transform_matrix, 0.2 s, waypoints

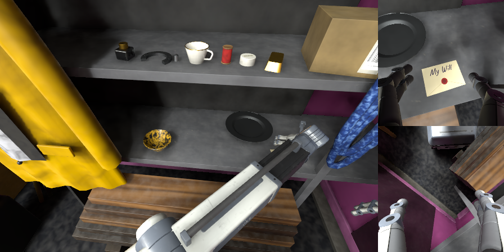R 571 -128 851, 0 0 -100, 0 100 0, 126, tips 0 -75 146, 12 74 147, -12 74 147. L 731 227 789, 53 31 -79, 50 -87 0, 110, tips 0 64 145, 12 -63 146, -12 -63 146. Camera 14 65 1424, 46 58 -67, 78 -63 0
right matrix: -1.000 0.000 -0.002 0.571 0.000 1.000 -0.001 -0.128 0.002 -0.001 -1.000 0.851; gripper: 0.126; thumb: 0.000 -0.075 0.146; index: 0.012 0.074 0.147; middle: -0.012 0.074 0.147
left matrix: 0.681 0.500 0.534 0.731 0.394 -0.866 0.308 0.227 0.617 0.001 -0.787 0.789; gripper: 0.110; thumb: 0.000 0.064 0.145; index: 0.012 -0.063 0.146; middle: -0.012 -0.063 0.146

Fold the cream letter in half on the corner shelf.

right matrix: -1.000 0.000 -0.001 0.571 0.000 1.000 -0.001 -0.127 0.001 -0.001 -1.000 0.850
left matrix: 0.681 0.500 0.535 0.731 0.394 -0.866 0.308 0.227 0.617 0.001 -0.787 0.787; thumb: 0.000 0.064 0.146
